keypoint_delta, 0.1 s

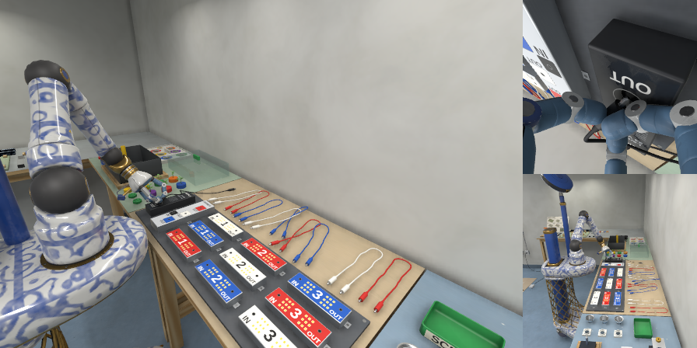R -391 484 898, 69 72 -6, -16 23 96, 1, tips 0 -12 133, 1 2 123, -5 10 133. Base. Camera 538, 1 37 93, 100 -1 0

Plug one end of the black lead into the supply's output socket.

R499504499503498504505496495t500505497i505503506m505491494 B500500500
